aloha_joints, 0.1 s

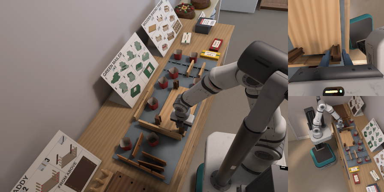R joints -75 15 134 0 30 -92, 156 350 77, 0 1 -100, -23 -97 -1, 37. Torso joints 512. Base. Camera -346 291 1033, 56 26 -79, 23 -96 -15
[-1.302, 0.261, 2.343, 0.001, 0.532, -1.613, 0.33, 0.512, 0.000, 0.000, 0.000]

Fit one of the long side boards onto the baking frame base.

[-1.302, 0.215, 2.330, 0.001, 0.591, -1.608, 0.33, 0.512, 0.000, 0.000, 0.000]
